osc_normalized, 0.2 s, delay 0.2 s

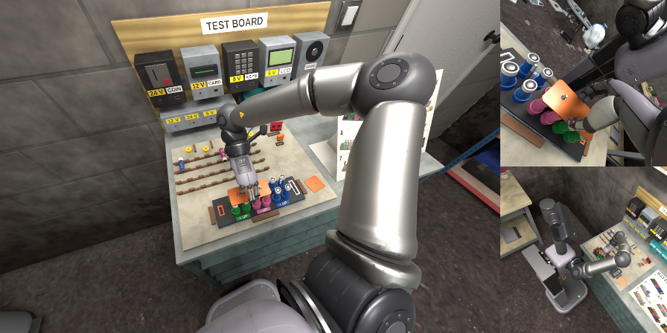R 356 -143 944, -1 0 -100, -99 13 1, 39, tips 11 14 104, 20 64 105, 6 66 105, -8 36 47. Base. Head -25 52. Camera 119 -34 1385, 56 -26 -79, -42 -91 0

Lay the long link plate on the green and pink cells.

[0.000, 0.000, 0.000, 0.000, 0.000, 0.000, -0.08, -0.006, -0.119, 0.019, 0.000, 0.081, 0.006, 0.006, 0.075, 0.012, 0.000, -0.019, 0.038, 0.000, 0.000, 0.000, 0.000, 0.000]
